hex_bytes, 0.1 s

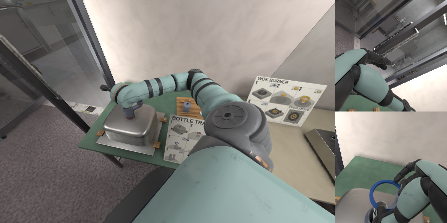R -205 415 427, -52 82 23, 40 0 92, 34, tips 14 8 93, 12 71 92, 5 37 54. L -436 277 136, 32 -10 94, 90 -27 -33, 81, tips 13 10 103, 18 -89 104, 3 -89 105. Base. Head -46 49. Camera 709, 3 78 63, 100 -4 0

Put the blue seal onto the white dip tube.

7B87DD87981880A7E3C45800800800800800800800800800800800800800800800000800800800800800800800800800800800800800800
